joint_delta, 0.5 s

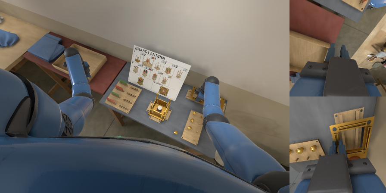R joints 5 31 44 0 -75 -83, 596 -257 58, 0 0 -100, 98 -19 0, 10. L joints 38 30 67 0 -96 -128, 500 542 168, 0 0 -100, -100 0 0, 22. Torso joints 807. Base. Camera 93 16 932, 43 12 -89, 26 -97 0

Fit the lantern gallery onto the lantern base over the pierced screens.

R481408842501257519490 L501499501500500499500 B500500500
